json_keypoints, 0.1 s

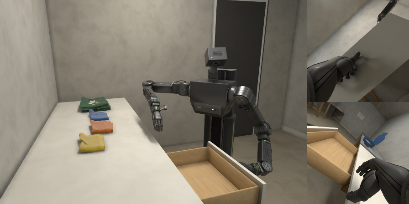R 406 -194 868, 14 15 -98, 66 72 21, 53, tips 13 7 105, 18 72 105, 3 73 105, -10 73 102, -24 75 92. L 311 259 673, 68 -53 -50, -40 30 -87, 0, tips 53 -81 66, 19 -58 82, 4 -59 87, -10 -57 83, -27 -56 74. Base. Camera 1438 598 1372, -75 -61 -24, -63 78 -2
{"right": {"points": [389.4, -212.1, 985.2, 382.1, -220.0, 860.2, 430.1, -167.2, 875.4], "thumb": [12.6, 6.7, 104.7], "index": [17.7, 71.9, 105.2], "middle": [3.2, 72.6, 105.2], "ring": [-10.4, 72.8, 102.2], "little": [-23.6, 75.4, 91.6]}, "left": {"points": [229.0, 323.4, 732.9, 307.1, 262.5, 664.4, 315.0, 256.5, 681.8], "thumb": [53.1, -81.1, 66.4], "index": [19.2, -58.1, 81.8], "middle": [4.0, -59.4, 87.5], "ring": [-10.2, -56.6, 83.0], "little": [-27.0, -55.9, 74.4]}, "base": [0.0, 0.0, 0.000]}

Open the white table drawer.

{"right": {"points": [388.9, -212.0, 985.4, 381.5, -220.2, 860.4, 429.9, -166.9, 875.7], "thumb": [12.7, 6.3, 104.7], "index": [17.7, 71.7, 105.2], "middle": [3.2, 72.7, 105.1], "ring": [-10.4, 73.0, 102.2], "little": [-23.6, 75.5, 91.8]}, "left": {"points": [218.2, 327.9, 732.7, 298.1, 268.2, 665.2, 305.9, 262.3, 682.7], "thumb": [52.5, -81.4, 67.1], "index": [18.9, -57.9, 82.1], "middle": [4.1, -59.3, 87.4], "ring": [-10.1, -56.5, 83.0], "little": [-26.0, -54.1, 73.5]}, "base": [0.1, 0.0, 0.000]}
